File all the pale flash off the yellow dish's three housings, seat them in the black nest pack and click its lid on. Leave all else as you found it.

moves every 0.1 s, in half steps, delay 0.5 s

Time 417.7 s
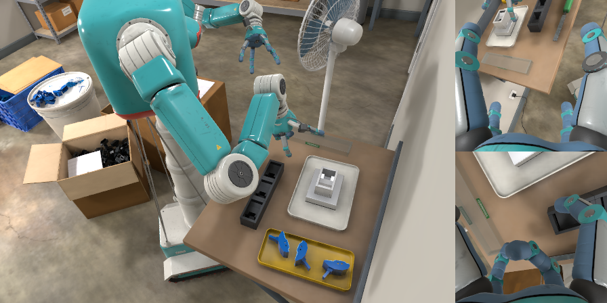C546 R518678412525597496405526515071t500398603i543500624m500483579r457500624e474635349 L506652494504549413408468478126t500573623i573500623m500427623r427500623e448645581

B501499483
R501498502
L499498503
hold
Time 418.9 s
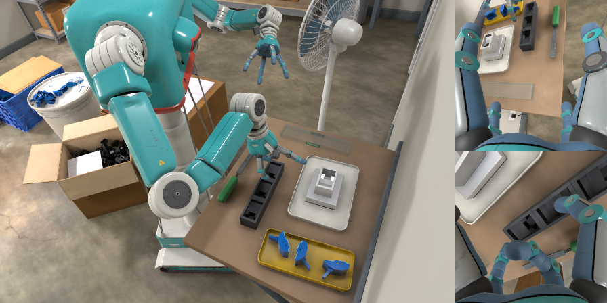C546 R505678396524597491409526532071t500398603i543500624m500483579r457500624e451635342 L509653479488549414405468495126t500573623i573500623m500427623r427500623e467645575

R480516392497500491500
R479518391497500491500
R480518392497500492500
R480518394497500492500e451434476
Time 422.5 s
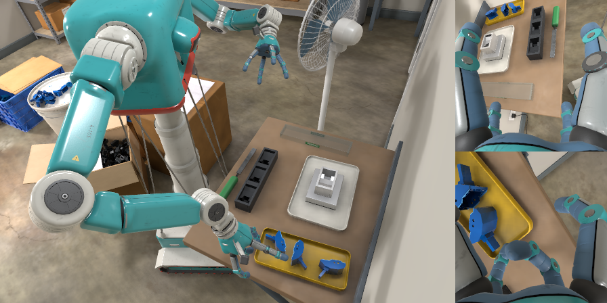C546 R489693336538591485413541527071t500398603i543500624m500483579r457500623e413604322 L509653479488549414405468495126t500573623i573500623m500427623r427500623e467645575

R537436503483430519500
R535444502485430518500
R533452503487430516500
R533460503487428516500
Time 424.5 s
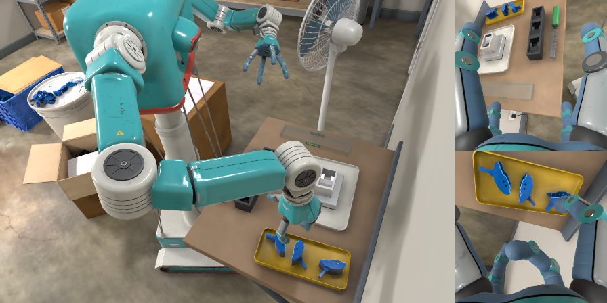C546 R519669338509600498569492429071t500398603i543500624m500483579r457500624e445598323 L509653479488549414405468495126t500573623i573500623m500427623r427500623e467645575

R500516500498482501500
hold
hold
hold
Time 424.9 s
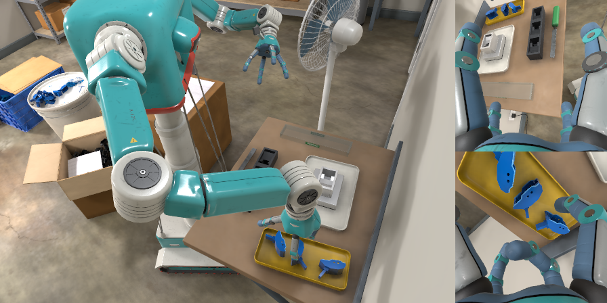C546 R519682338508600498593492464071t500398603i543500624m500483579r457500624e447604325 L509653479488549414405468495126t500573623i573500623m500427623r427500623e467645575

Ri495500500r505500500
hold
hold
hold
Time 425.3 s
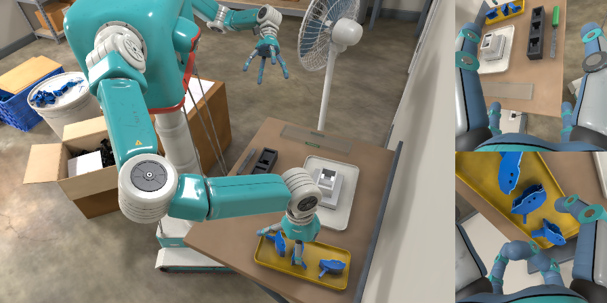C546 R520685338508600498597492475071t500398603i543500624m500483579r457500624e449606326 L509653479488549414405468495126t500573623i573500623m500427623r427500623e467645575

hold
hold
hold
hold
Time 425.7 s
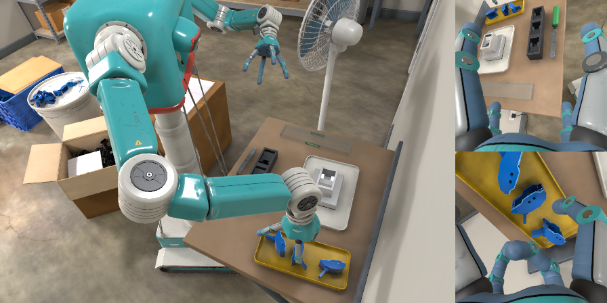C546 R520685338508600498596492475071t500398603i539500624m500483579r461500624e449606326 L509653479488549414405468495126t500573623i573500623m500427623r427500623e467645575

hold
R498512505499500498500
R498528511
R497538514500502500500
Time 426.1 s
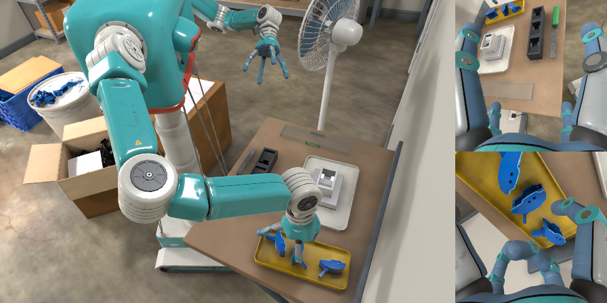C546 R520685338508600498596492475071t500398603i538500624m500483579r462500624e449606326 L509653479488549414405468495126t500573623i573500623m500427623r427500623e467645575

R497540510
R496536506
R497530503499500498500
R498526501
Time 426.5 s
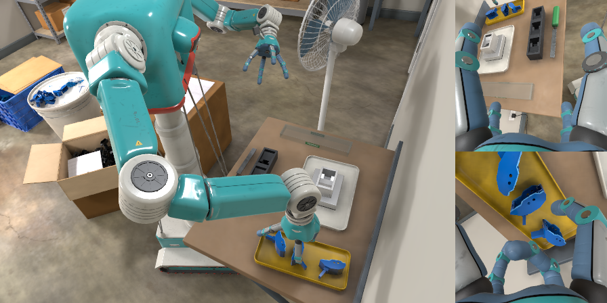C546 R519688340509600498596491475071t500398603i538500624m500483579r462500624e449608327 L509653479488549414405468495126t500573623i573500623m500427623r427500623e467645575

R500522500
R500510500
hold
R498498501
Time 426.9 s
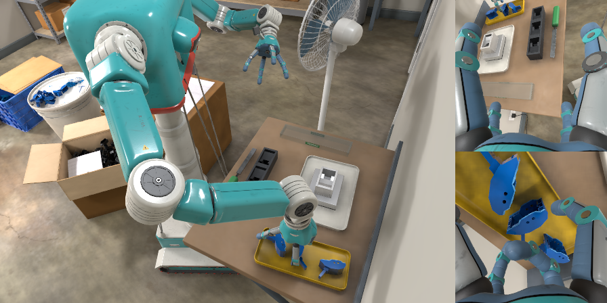C546 R519695341508600498596491474071t500398603i538500624m500483579r462500624e450612328 L509653479488549414405468495126t500573623i573500623m500427623r427500623e467645575

hold
Ri491500500r509500500
Ri490500501r510500501
Ri490500501r510500501
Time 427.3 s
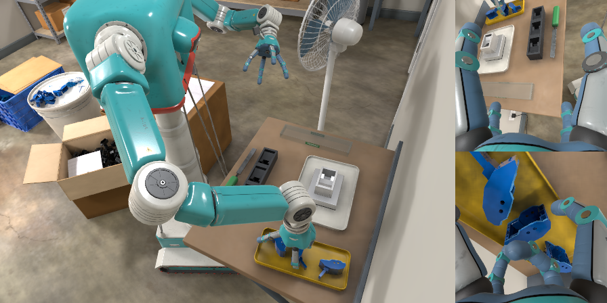C546 R519700341509600497596491474071t500398603i538500624m500483579r462500624e450615330 L509653479488549414405468495126t500573623i573500623m500427623r427500623e467645575

Ri489500500r511500500
Ri488500499r512500499
Ri487500498r513500498
hold
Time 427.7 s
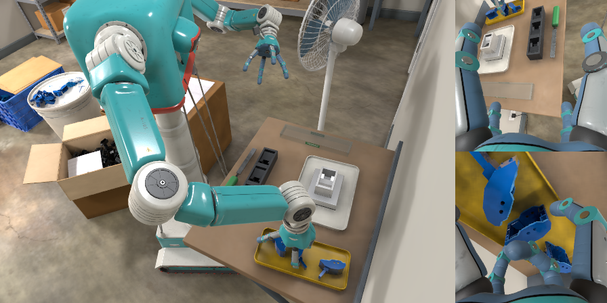C546 R519700341509600497596491474071t500398603i533500624m500483579r467500624e450615330 L509653479488549414405468495126t500573623i573500623m500427623r427500623e467645575

hold
hold
hold
Re499508503
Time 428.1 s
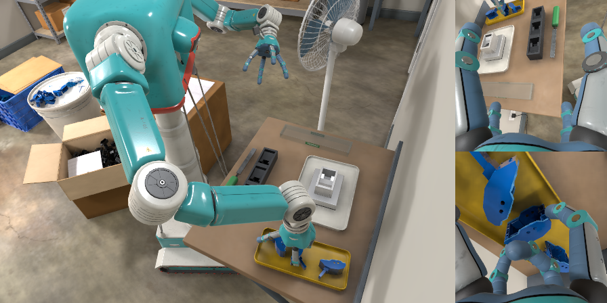C546 R519699341509600497596491474071t500398603i530500626m500483579r469500626e450615330 L509653479488549414405468495126t500573623i573500623m500427623r427500623e467645575

Re491520505
Re488530509
Re487536511
Re485534512
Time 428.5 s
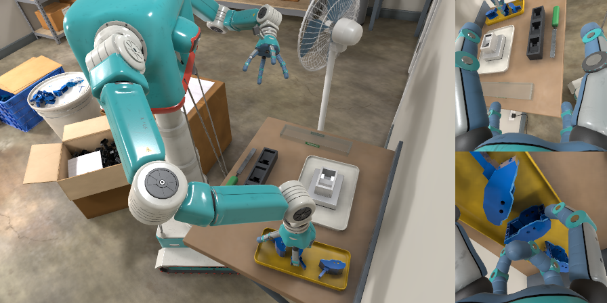C546 R519699341509600497596491474071t500398603i530500626m500483579r469500626e450615330 L509653479488549414405468495126t500573623i573500623m500427623r427500623e467645575

R497488499e488522507
R497470499
R497448499499506498500
R492428501498514494500
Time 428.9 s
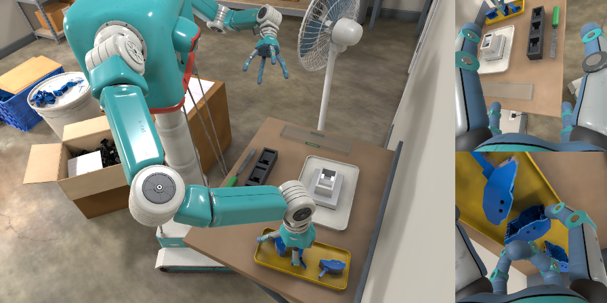C546 R519699341509600497596491474071t500398603i530500626m500483579r469500626e449618330 L509653479488549414405468495126t500573623i573500623m500427623r427500623e467644575

R481418505498528488500
R467410508497548480500
R459412509499562473500e434456471
R457422510502566471500e434462477
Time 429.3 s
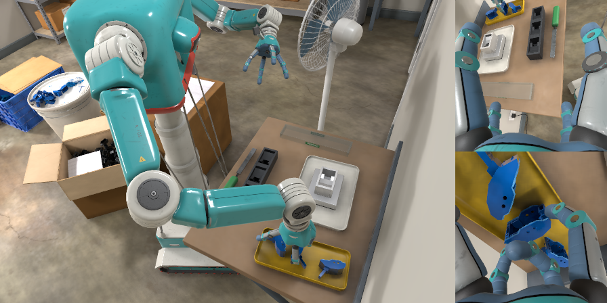C546 R519696341509600497596491474071t500398603i530500626m500483579r469500626e446622331 L509653479488549414405468495126t500573623i573500623m500427623r427500623e467644575

R457434510511564471500e434464484
R459448511519562470500e429468488
R457460510525560470500e425478493
R456474508532558471500e420496502
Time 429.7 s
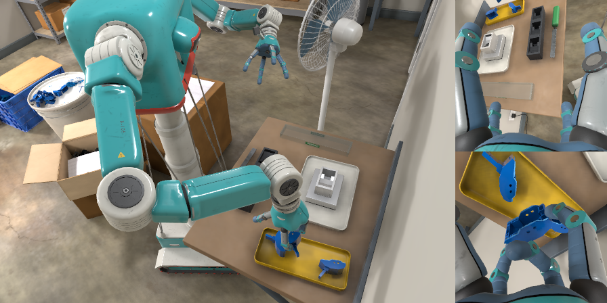C546 R513676342521597490580477445071t500398603i530500626m500483579r469500626e435610324 L509653479488549414405468495126t500573623i573500623m500427623r427500623e467644575

R458486507539556473500
R460496508544552475500
R462506506547550478500
R463514503551546481500
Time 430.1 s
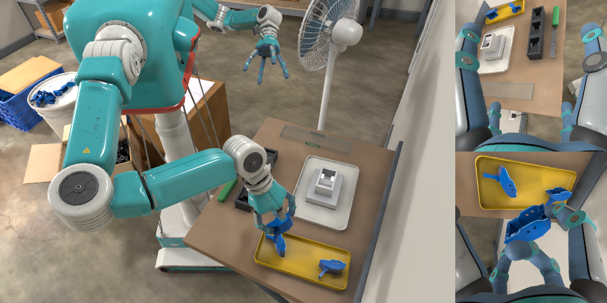C546 R505665344537592488541473413071t500398603i530500626m500483579r469500626e420604321 L509653479488549414405468495126t500573623i573500623m500427623r427500623e467644575

R463524503556544484500
R465532504557542486500
R465540504560540489500
R467544504560536491500
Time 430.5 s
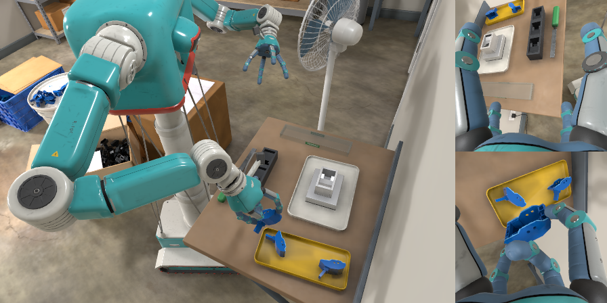C546 R498663346549587498505495400071t500398603i530500626m500483579r469500626e406607323 L509653479488549414405468495126t500573623i573500623m500427623r427500623e467644575

R469550503562532494500
R472556504565530497500
R472560504566528499500e483556553
R472564504568526499500
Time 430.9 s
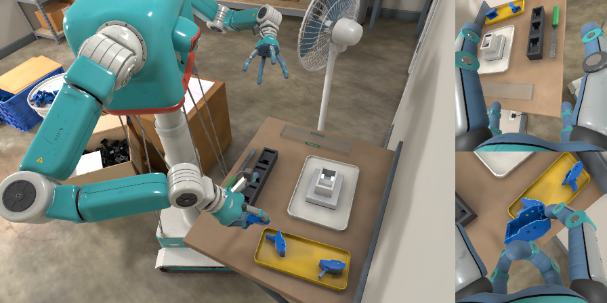C546 R489670347562577517471541414071t500398603i530500626m500483579r469500626e385620335 L509653479488549414405468495126t500573623i573500623m500427623r427500623e467644575

R474564503564524500500
R478564504558522500500
R484558504542516499500
R492548503
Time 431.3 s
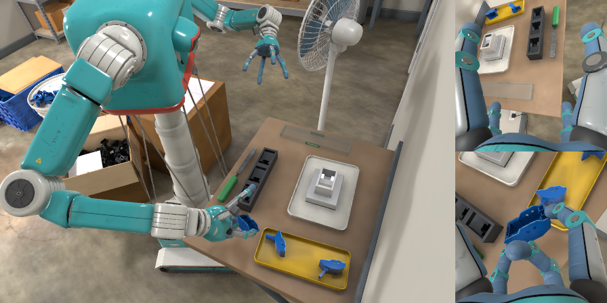C546 R484680348569565532458572445071t500398603i530500626m500483579r469500626e379626342 L509653479488549414405468495126t500573623i573500623m500427623r427500623e467644575

R498536501504502501500
R498524501
R500512500
hold
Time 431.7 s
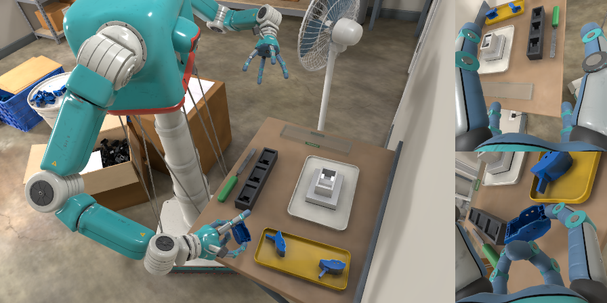C546 R479695350576546546452587493071t500398603i530500626m500483579r469500626e380641357 L509653479488549414405468495126t500573623i573500623m500427623r427500623e467645575

hold
hold
Rt500502502i513500500r487500500
Rt500500499i514500500r486500500
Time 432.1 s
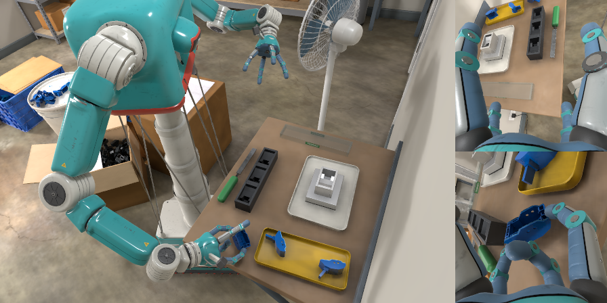C546 R479701350576545546452587495071t500398603i530500626m500483579r469500626e383644358 L509653479488549414405468495126t500573623i573500623m500427623r427500623e467645575

Rt500499499i515500500r485500500
Ri509500499r491500499
Ri502500498r498500498
hold
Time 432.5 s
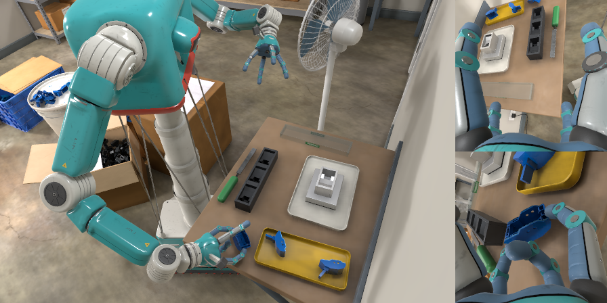C546 R479702350576545546452587495070t500399603i531500626m500483579r468500626e383644358 L509653479488549414405468495126t500573623i573500623m500427623r427500623e467645575

Ri498500498r502500498
hold
hold
R487482494
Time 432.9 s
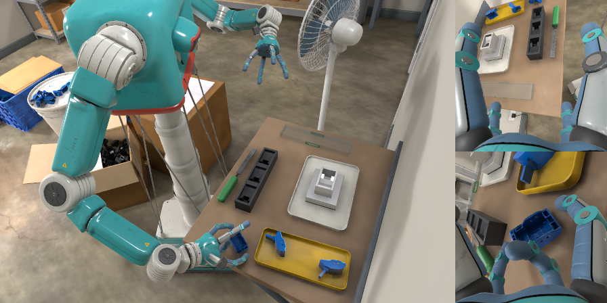C546 R479701350576545546452587495071t500398603i545500626m500483579r455500626e383644358 L509653479488549414405468495126t500573623i573500623m500427623r427500623e467645575

R478468487501500504500
R478464487505508519500
R486466490511518536500
R497476499513526546500
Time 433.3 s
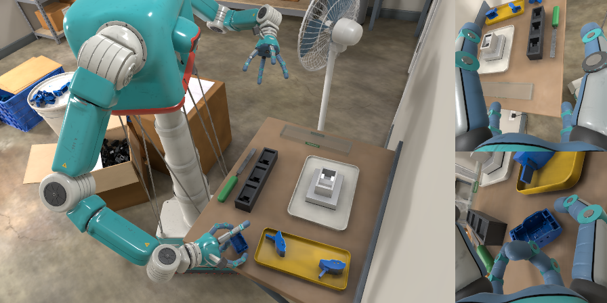C546 R479701350576545546452587495072t500398602i543500624m500483579r457500624e383644358 L509653479488549414405468495126t500573623i573500623m500427623r427500623e467645575

R506486504513530553500
R511492507513532553500e533410411
R511492507512534549500e549416418
R509494507508536546500e545450447
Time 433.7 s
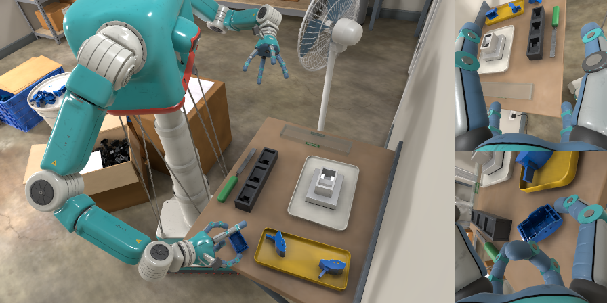C546 R475695347572554543440580501072t500398602i543500624m500483579r457500624e377636353 L509653479488549414405468495126t500573623i573500623m500427623r427500623e467645575

R509494507505540547500e533494479
R510492505503544550500e535518491
R511492502500550551500
R512494504497554550500
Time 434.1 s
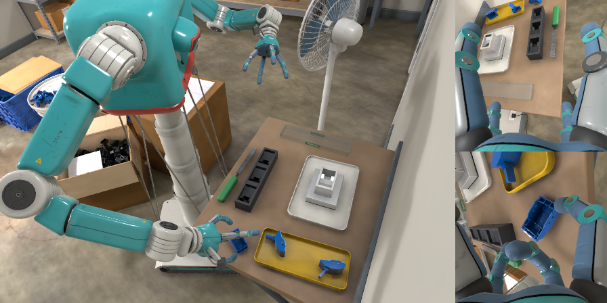C546 R476694348559573535419555520072t500398602i543500624m500483579r457500624e380622339 L509653479488549414405468495126t500573623i573500623m500427623r427500623e467645575

R512494504492558548500
R510494505487558547500
R510494505487552541500
R508496504488540532500
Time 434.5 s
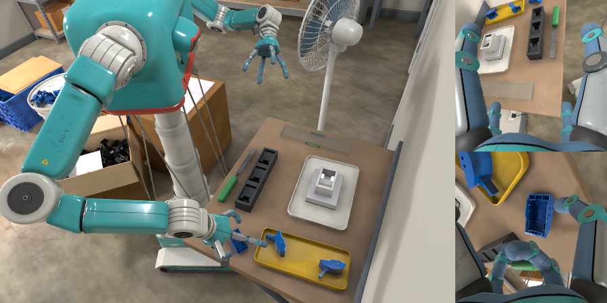C546 R477693349538589523415525546072t500398602i543500624m500483579r457500624e388618332 L509653479488549414405468495126t500573623i573500623m500427623r427500623e467645575

R503498503492524520500
hold
R498496501500502500500
hold
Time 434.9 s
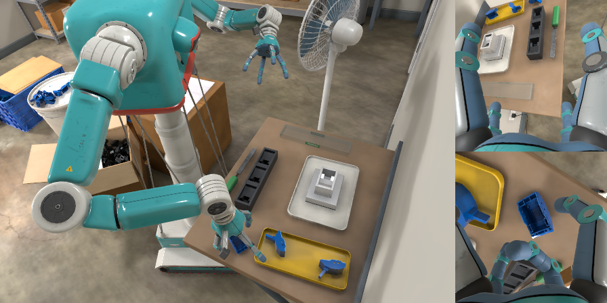C546 R480693349508600504439502579072t500398602i543500624m500483579r457500624e406625330 L509653479488549414405468495126t500573623i573500623m500427623r427500623e467645575

R500498500
R498510501
R498524501500502500500
R496530501
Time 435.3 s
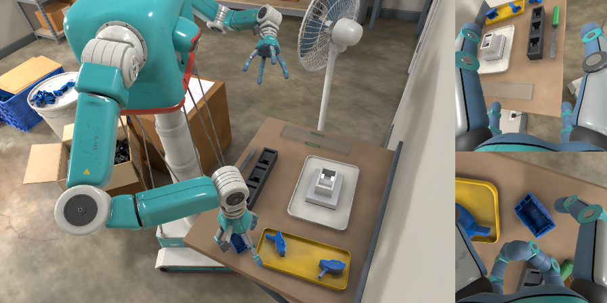C546 R480693350500600500448500585072t500398602i543500624m500483579r457500624e411627330 L509653479488549414405468495126t500573623i573500623m500427623r427500623e467645575

R499528503502502499500
R499522503
R498518501
R497510499
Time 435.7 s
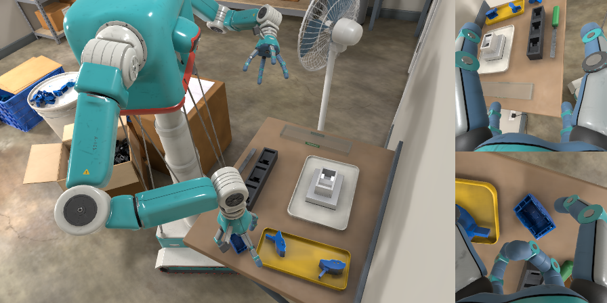C546 R480694350500600500448500585072t500398602i543500624m500483579r457500624e411627331 L509653479488549414405468495126t500573623i573500623m500427623r427500623e467645575

hold
R500498500
hold
Ri495500499r505500499
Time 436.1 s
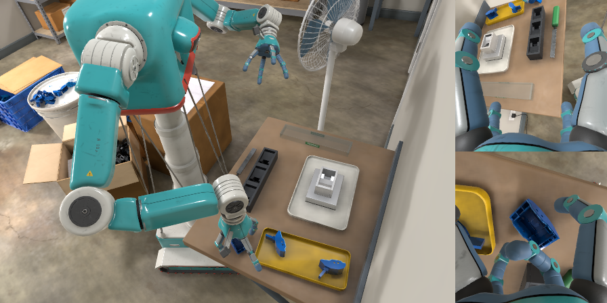C546 R480701350500600501449499586071t500398602i543500624m500483579r457500624e411630333 L509653479488549414405468495126t500573623i573500623m500427623r427500623e467645575

Ri490500501r510500501
Ri491500502r509500502
Ri492500502r508500502
Ri490500500r510500500
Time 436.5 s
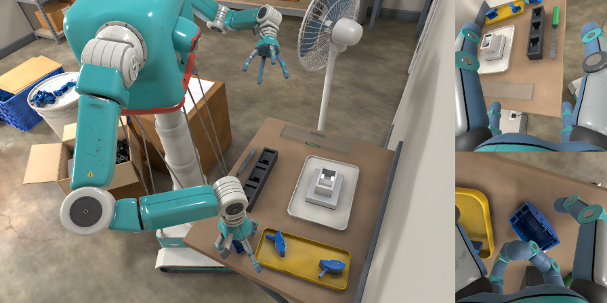C546 R480701350500600501449499586071t500398602i543500624m500483579r457500624e411631333 L509653479488549414405468495126t500573623i573500623m500427623r427500623e467645575

Ri488500499r512500499
Ri488500499r512500499
Ri489500498r511500498
Ri492500498r509500498
